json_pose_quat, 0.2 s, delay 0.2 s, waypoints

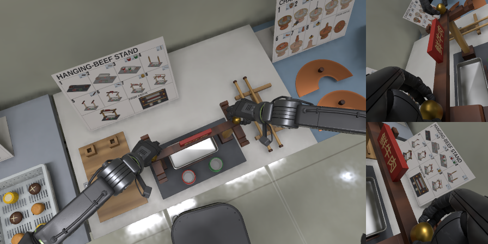R 515 -138 268, -1 0 -100, 72 69 0, 22, tips 13 22 104, 20 56 105, 5 57 105, -8 33 53, -17 33 47. L 464 159 267, -1 0 -100, -68 73 0, 22, tips 13 -22 104, 20 -56 105, 5 -57 105, -8 -34 53, -17 -33 48. Base. Camera 329 95 1047, 27 -7 -96, -25 -97 0
{"right": {"position": [0.515, -0.138, 0.268], "rotation": [0.003, -0.394, -0.919, 0.001], "gripper": 0.022, "thumb": [0.013, 0.022, 0.104], "index": [0.020, 0.056, 0.105], "middle": [0.005, 0.057, 0.105], "ring": [-0.008, 0.033, 0.053], "little": [-0.017, 0.033, 0.047]}, "left": {"position": [0.464, 0.159, 0.267], "rotation": [0.003, 0.366, -0.931, -0.001], "gripper": 0.022, "thumb": [0.013, -0.022, 0.104], "index": [0.020, -0.056, 0.105], "middle": [0.005, -0.057, 0.105], "ring": [-0.008, -0.034, 0.053], "little": [-0.017, -0.033, 0.048]}, "base": [0.000, 0.000, 0.000]}

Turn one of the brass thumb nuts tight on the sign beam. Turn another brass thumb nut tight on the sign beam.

{"right": {"position": [0.514, -0.138, 0.268], "rotation": [0.003, -0.602, -0.798, 0.002], "gripper": 0.008, "thumb": [0.015, 0.041, 0.098], "index": [0.018, 0.046, 0.102], "middle": [0.004, 0.047, 0.102], "ring": [-0.008, 0.033, 0.051], "little": [-0.017, 0.033, 0.045]}, "left": {"position": [0.465, 0.158, 0.268], "rotation": [0.001, 0.057, -0.998, -0.005], "gripper": 0.008, "thumb": [0.014, -0.040, 0.099], "index": [0.019, -0.047, 0.103], "middle": [0.005, -0.050, 0.103], "ring": [-0.008, -0.034, 0.051], "little": [-0.017, -0.033, 0.045]}, "base": [0.000, 0.000, 0.001]}
